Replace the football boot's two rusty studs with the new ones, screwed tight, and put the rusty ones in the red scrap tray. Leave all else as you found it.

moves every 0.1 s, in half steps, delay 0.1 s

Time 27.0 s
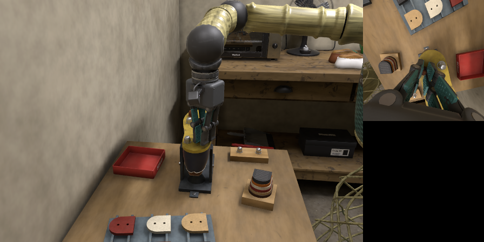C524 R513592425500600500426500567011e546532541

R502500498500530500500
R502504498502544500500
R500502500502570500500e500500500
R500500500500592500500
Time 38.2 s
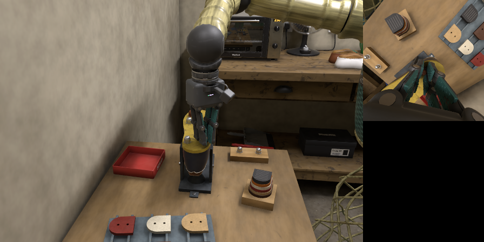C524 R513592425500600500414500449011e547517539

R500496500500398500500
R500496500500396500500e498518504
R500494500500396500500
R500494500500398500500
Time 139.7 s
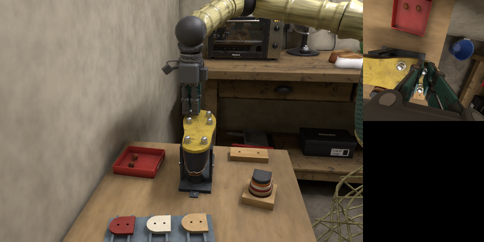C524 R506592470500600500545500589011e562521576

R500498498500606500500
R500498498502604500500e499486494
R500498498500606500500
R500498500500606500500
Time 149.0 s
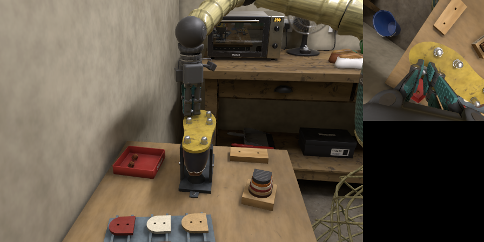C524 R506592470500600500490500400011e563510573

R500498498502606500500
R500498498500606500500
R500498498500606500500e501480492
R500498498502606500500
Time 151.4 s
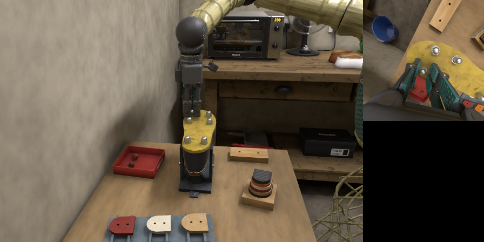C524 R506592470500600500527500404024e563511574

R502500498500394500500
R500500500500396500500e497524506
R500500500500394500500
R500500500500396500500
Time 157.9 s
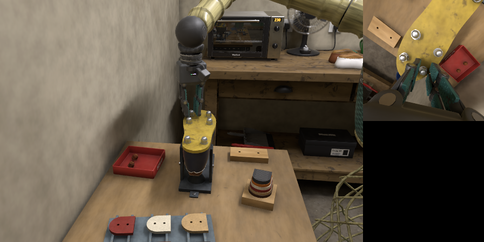C524 R506592470500600500405500467024e564502570

R500500500500416500500
R502500500500400500500
R502500500500394500500
R500500498500394500500e497528510
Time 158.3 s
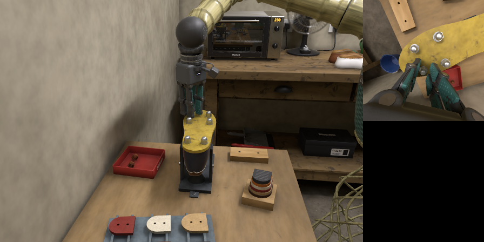C524 R506592470499600500452500412024e564507572

R500500498500394500500
R500502500500394500500
R500500500500394500500
R500498500500394500500e498520504
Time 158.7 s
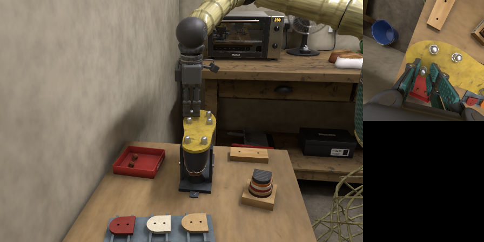C524 R506593470499600500528500404024e563511574

R500500500500394500500
R500502500500394498500
R500500500500394500500e498520504
R500498498500396500500
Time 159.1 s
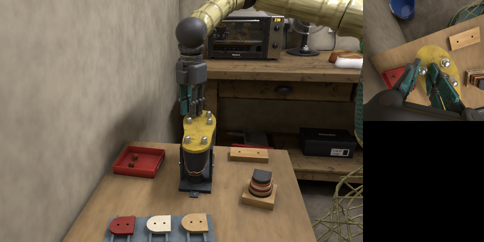C524 R506593470500600500588500453024e563515575

R500500500500396500500
R500500500500396500500e498518502
R500500498500394500500
R500500498500394500500
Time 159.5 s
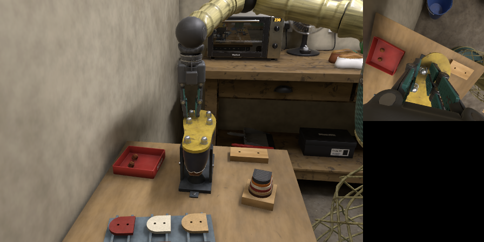C524 R506593470500600500596500528024e562519575

R500500500500394500500
R500500500500394498500e498518502
R500498500500394498500
R500500500500394500500
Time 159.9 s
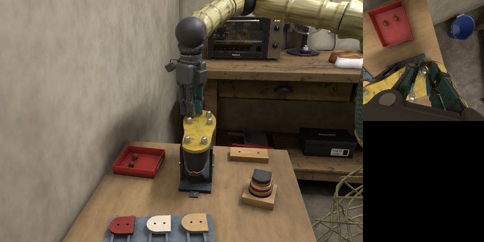C524 R506593470501600500556500583024e562522576

R502500498500394500500
R502500498500396500500e500516504
R500500498500396500500
R500500500500404500500
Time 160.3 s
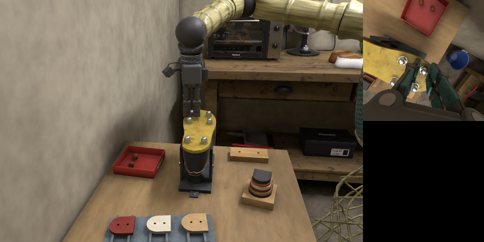C524 R506593470500600500481500598024e562524576

R500500500500418500500
R500500500500444500500
R500500500500472500500
hold
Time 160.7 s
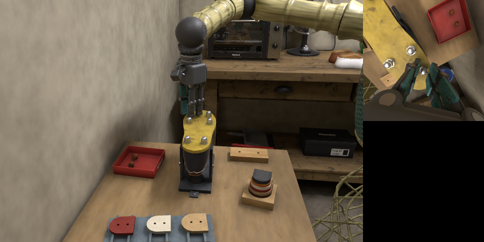C524 R506593470500600500441500581024e562525576

hold
R500498498500502500476
hold
hold
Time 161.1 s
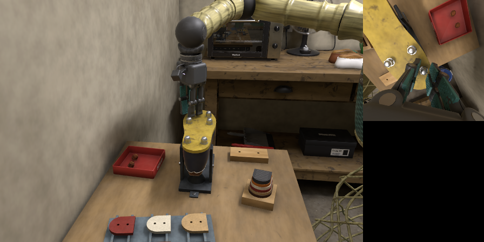C524 R506593470500600500441500581012e562525576

hold
R500500498500502500500
R500500498500522500500e498506498
R500500498500546500500
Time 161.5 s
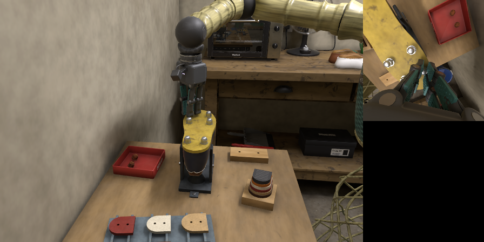C524 R506593470500600500447500584011e562525576

R500500498500572500500
R500500498500592500500
R500500498500602500500e502494502
R500500498500602500500
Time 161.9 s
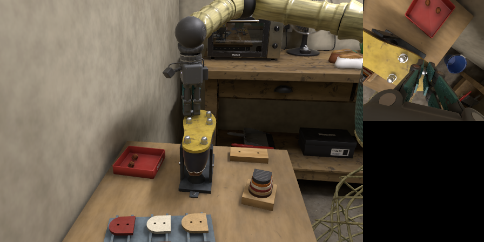C524 R506593470500600500516500599011e562523576

R500500498500602500500
R500500498500602500500e502490500
R500500498500602500500
R500500498500602500500
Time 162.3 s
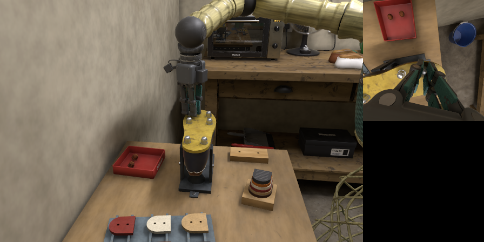C524 R506593470500600500574500567011e562521576

R500500498500602500500e500490498
R500500498500604500500
R500500498500602500500
R500500498500602500500e500488496
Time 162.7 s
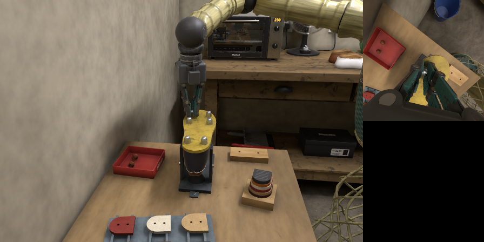C524 R506593470500600500599500488011e563518575

R500500498500602500500
R500500498500602500500
R500500498500600500500e500486496
R500500498500602500500
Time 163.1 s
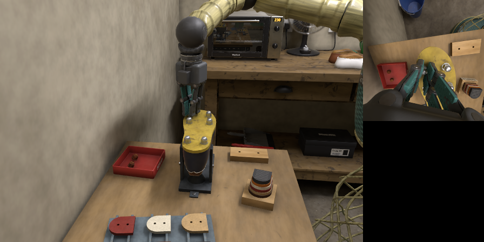C524 R506593470499600500571500430011e563515575

R500500498500600500500
R500500498500594500500e500490496
R500500498500588500500
R500500498500578500500
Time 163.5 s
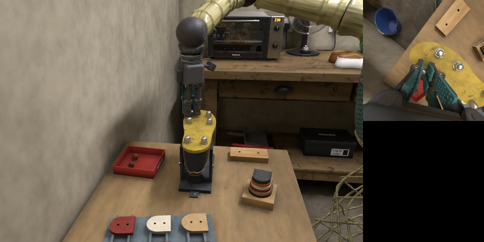C524 R506593470499600500509500400011e563512574

R500500498500568500500
R500500498500558500500
R500500498500550500500
R500500498500542500500
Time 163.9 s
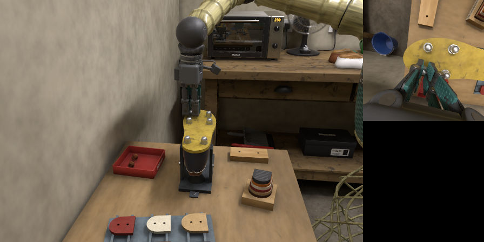C524 R506593470499600500461500408011e563508573

R500500498500536500500
R500500498500532500500e498500498
R500500498500528500500
hold
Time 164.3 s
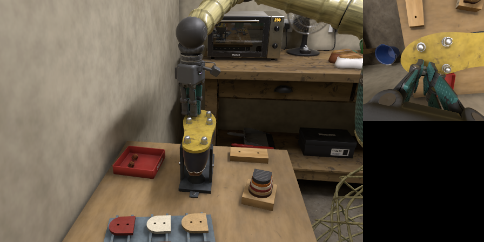C524 R506593470499600500445500417012e563508572

R500500498500508500500
hold
hold
R500498498498500500518
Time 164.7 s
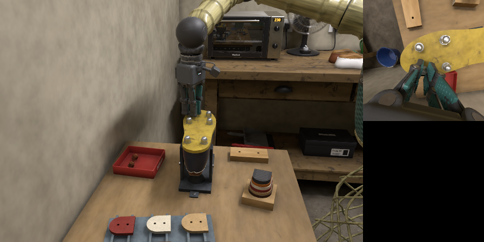C524 R506593470499600501442500418012e563507572

R500494498
R500478498500502500500
R502460500
R510440501500500504500
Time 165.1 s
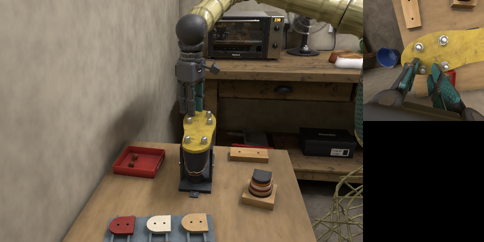C524 R506587470499600500442499419030e564505573

R522426505499500508500
R539422509496500514500e540458535
R555426512496500520500e553460550
R565440516495500524500
